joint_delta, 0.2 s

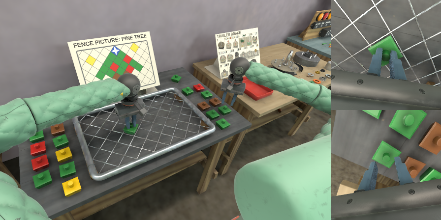R joints 91 97 -80 124 96 -99 88, 502 -594 73, -1 0 -100, 87 49 0, 36. L joints 110 19 -103 105 -73 79 -110, 675 -98 77, 0 0 -100, 21 98 0, 16. Torso joints 471. Base. Camera 142 245 710, 53 -55 -65, -67 -73 7

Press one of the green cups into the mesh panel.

R484505490504487524497500 L489500493505486490507484 B500500500
